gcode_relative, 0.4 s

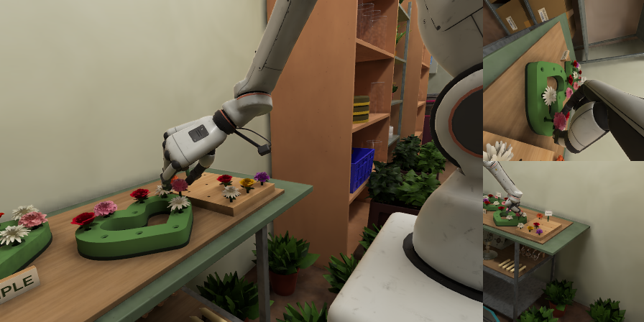R 660 12 107, 65 -10 -75, 16 99 1, 22, tips 21 37 176, 22 96 178, 9 64 89, -14 61 79, -31 60 72. Base. Camera 92 404 318, 64 -73 -24, -76 -65 -6

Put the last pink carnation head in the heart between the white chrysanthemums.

G91 G1 X-0.2 Y0.2 Z-23.1 A0.0 B0.0 C0.0 S6.8
